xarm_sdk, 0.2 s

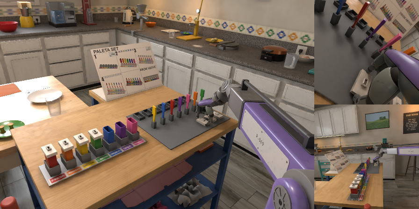R 633 -373 25, 0 0 -100, 100 3 0, 28, tips 15 12 122, 16 76 123, 6 33 80, -8 30 72, -16 31 63. Base. Camera 39 409 589, 68 -57 -46, -62 -78 4
arm.set_servo_cartesian([633.2, -373.3, 25.0, -179.7, 0.2, 91.9])
arm.set_gripper_position(254)
arm.move_thumb(15.3, 12.0, 122.5)
arm.move_index(15.6, 76.3, 123.0)
arm.move_middle(6.3, 33.4, 79.5)
arm.move_ring(-8.1, 29.9, 72.3)
arm.move_little(-16.5, 30.8, 63.3)
base.move(0.0, 0.0, 0.0)

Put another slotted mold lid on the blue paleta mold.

arm.set_servo_cartesian([633.3, -343.5, 50.5, -179.9, 0.2, 91.9])
arm.set_gripper_position(115)
arm.move_thumb(16.5, 34.4, 118.1)
arm.move_index(17.8, 52.9, 118.8)
arm.move_middle(6.8, 32.3, 75.6)
arm.move_ring(-8.1, 28.9, 68.3)
arm.move_little(-16.0, 30.2, 59.4)
base.move(0.0, 0.1, 0.0)
